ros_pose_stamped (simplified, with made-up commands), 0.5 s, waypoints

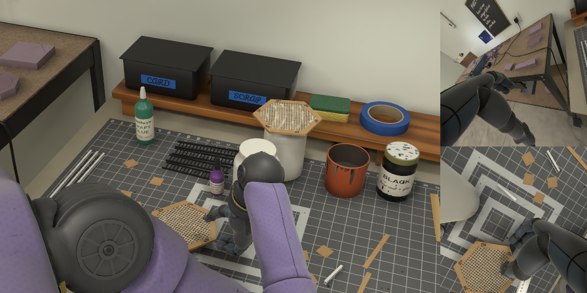R 327 -538 836, 69 43 -58, -49 -31 -81, 39, tips 17 12 106, 26 67 106, 7 67 106. L 509 -6 1053, 0 0 -100, -100 0 0, 83, tips 17 11 104, 26 -92 107, 7 -92 107. Camera -373 -161 1598, 72 -38 -58, -46 -89 2
right_pose: {position: {x: 0.3271, y: -0.5377, z: 0.8356}, orientation: {x: -0.777, y: 0.431, z: -0.225, w: 0.399}}
right_gripper: {position: 0.0395}
right_thumb: {thumb_x: 0.0168, thumb_y: 0.0123, thumb_z: 0.1056}
right_index: {index_x: 0.0263, index_y: 0.0674, index_z: 0.1064}
right_middle: {middle_x: 0.0072, middle_y: 0.0674, middle_z: 0.1064}
left_pose: {position: {x: 0.5087, y: -0.0062, z: 1.0531}, orientation: {x: -0.707, y: 0.707, z: 0.002, w: 0.000}}
left_gripper: {position: 0.0826}
left_thumb: {thumb_x: 0.0168, thumb_y: 0.0108, thumb_z: 0.1042}
left_index: {index_x: 0.0263, index_y: -0.0918, index_z: 0.1065}
left_middle: {middle_x: 0.0072, middle_y: -0.0918, middle_z: 0.1065}

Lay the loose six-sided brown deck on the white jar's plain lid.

right_pose: {position: {x: 0.3433, y: -0.5287, z: 0.8181}, orientation: {x: -0.777, y: 0.431, z: -0.226, w: 0.399}}
right_gripper: {position: 0.0396}
right_thumb: {thumb_x: 0.0170, thumb_y: 0.0121, thumb_z: 0.1053}
right_index: {index_x: 0.0263, index_y: 0.0676, index_z: 0.1065}
right_middle: {middle_x: 0.0072, middle_y: 0.0676, middle_z: 0.1065}
left_pose: {position: {x: 0.5087, y: -0.0062, z: 1.0531}, orientation: {x: -0.707, y: 0.707, z: 0.001, w: 0.000}}
